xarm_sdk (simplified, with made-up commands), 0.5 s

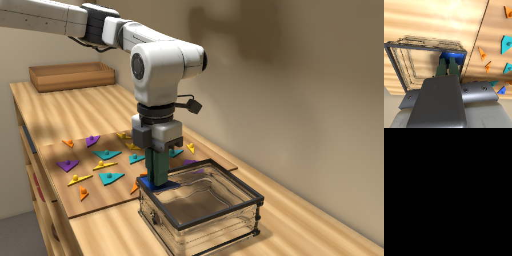R 677 -223 104, 0 0 -100, -27 96 0, 10. Base. Camera 422 -757 440, 49 79 -37, 85 -52 2
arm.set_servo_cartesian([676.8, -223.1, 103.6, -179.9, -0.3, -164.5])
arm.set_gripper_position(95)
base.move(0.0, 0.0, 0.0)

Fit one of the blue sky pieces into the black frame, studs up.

arm.set_servo_cartesian([676.9, -222.7, 102.5, -179.9, -0.3, -164.5])
arm.set_gripper_position(194)
base.move(0.1, 0.0, 0.0)
